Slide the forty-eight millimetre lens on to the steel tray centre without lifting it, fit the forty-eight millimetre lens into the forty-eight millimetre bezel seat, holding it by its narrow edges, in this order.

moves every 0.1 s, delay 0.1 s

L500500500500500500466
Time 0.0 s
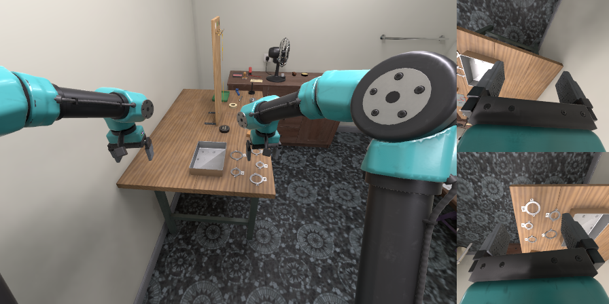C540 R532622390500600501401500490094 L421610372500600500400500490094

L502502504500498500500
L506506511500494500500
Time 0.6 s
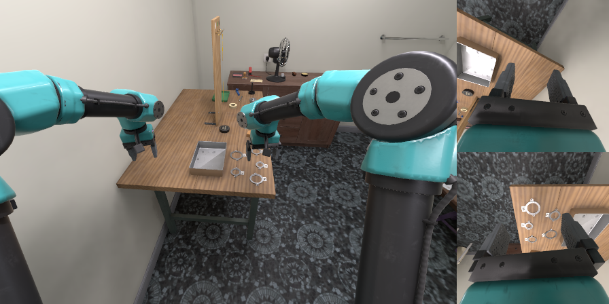C540 R532622390500600501401500490094 L427615381500600499404500473060

L518516530501484500500
L519517531501483500500
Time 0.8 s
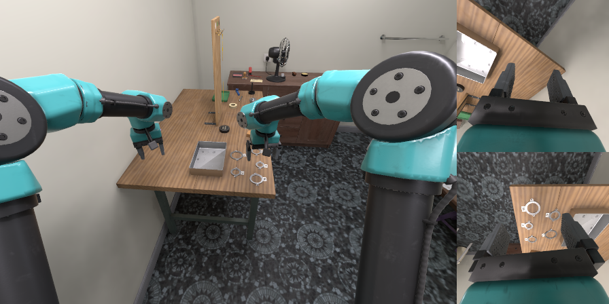C540 R532622390500600501401500490094 L431618388500600499408500461060

L518517531500483500500
L518517531500483500500
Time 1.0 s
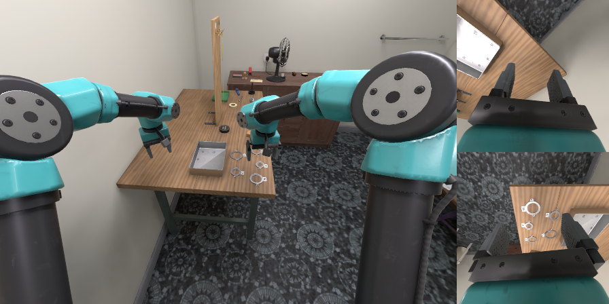C540 R532622390500600501401500490094 L435622395500600499414500449060

L518516530501483500500
L519517530501484500500
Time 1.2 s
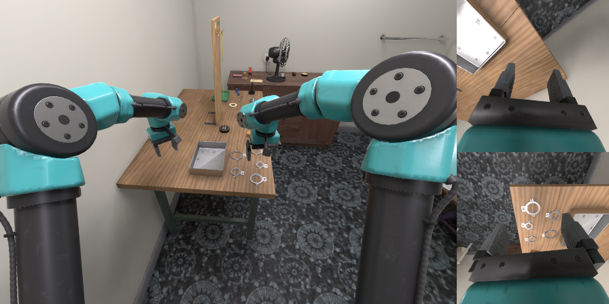C540 R532622390500600501401500490094 L438626402500600499421500438060

L519517531500484500500
L519517531500483500500
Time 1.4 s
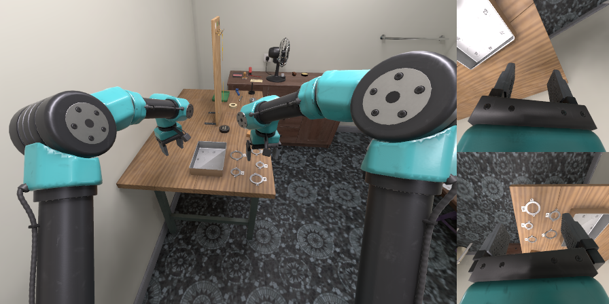C540 R532622390500600501401500490094 L443630408500600499430500429060

L518516530501483500500
L518517531501483500500
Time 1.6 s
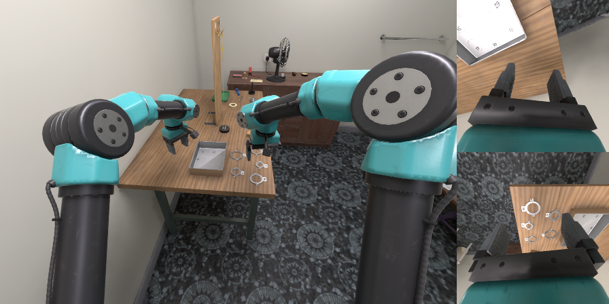C540 R532622390500600501401500490094 L447633415500600499440499420060

L518517531501483500500
L518517530500484500500
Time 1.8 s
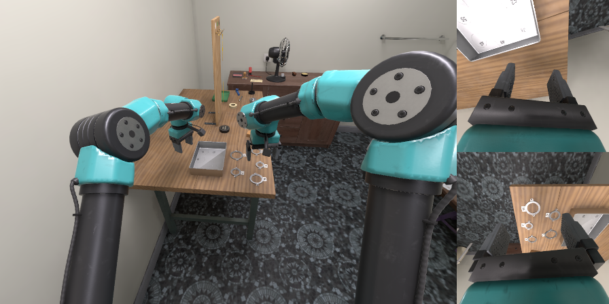C540 R532622390500600501401500490094 L451637422500600500450500413060

L518519530500484500500
L517521528501484500500
